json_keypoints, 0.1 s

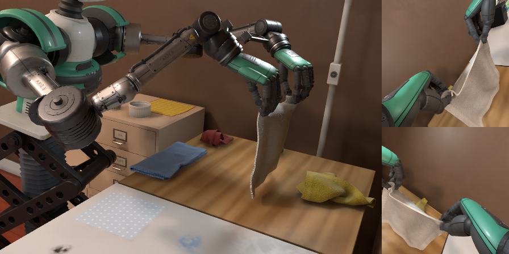R 653 -148 431, 20 19 -96, 98 -9 19, 0, tips 14 41 126, 24 52 126, 3 52 126, -12 47 122, -28 49 109. L 713 48 412, 16 -16 -98, -70 68 -22, 0, tips 18 -42 122, 20 -59 126, 4 -56 125, -13 -53 122, -27 -54 109. Base. Camera 694 -1023 670, -22 92 -33, 97 25 7
{"right": {"points": [628.5, -170.8, 546.8, 642.7, -147.5, 429.5, 662.3, -149.3, 433.3], "thumb": [13.8, 40.6, 125.7], "index": [23.8, 52.4, 126.3], "middle": [2.6, 51.6, 126.0], "ring": [-12.2, 47.3, 121.6], "little": [-27.9, 49.3, 109.1]}, "left": {"points": [694.3, 66.4, 529.2, 706.3, 54.7, 410.0, 720.5, 40.9, 414.5], "thumb": [17.9, -42.4, 122.2], "index": [20.4, -59.0, 125.6], "middle": [4.2, -56.3, 124.5], "ring": [-12.5, -52.7, 121.6], "little": [-27.2, -54.3, 109.1]}, "base": [0.0, 0.0, 0.000]}

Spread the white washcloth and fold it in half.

{"right": {"points": [655.1, -180.0, 538.9, 671.2, -156.6, 421.8, 690.7, -158.5, 425.9], "thumb": [17.2, 67.4, 114.9], "index": [19.7, 36.6, 119.7], "middle": [4.0, 44.0, 122.1], "ring": [-12.2, 47.7, 121.5], "little": [-27.8, 49.3, 109.1]}, "left": {"points": [722.0, 59.6, 518.4, 735.8, 47.2, 399.5, 749.9, 33.8, 404.2], "thumb": [17.3, -56.4, 116.2], "index": [20.1, -47.1, 121.0], "middle": [4.3, -52.5, 123.0], "ring": [-12.6, -53.1, 121.6]}, "base": [0.1, 0.0, 0.000]}
